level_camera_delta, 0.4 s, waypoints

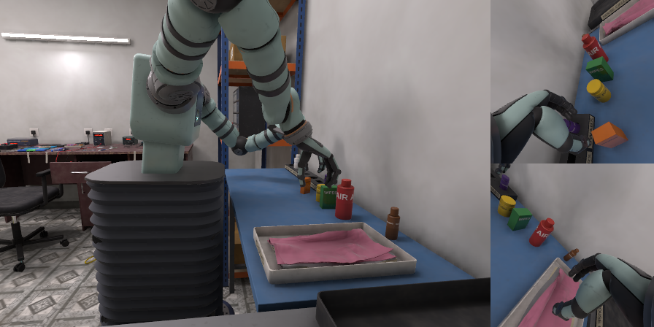R 170 157 588, 0 100 0, 100 0 8, 49, tips 12 9 104, 18 70 105, 4 70 105. L 272 209 983, 0 100 1, -77 -1 63, 39, tips 13 -13 105, 18 -65 106, 4 -65 106. Base. Camera 308, 0 19 98, 100 -1 0

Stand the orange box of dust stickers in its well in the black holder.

R500500500500500500501t500500500i500500500m500500500 L475512497499527501501t500500500i500500500m500500500 B500500500
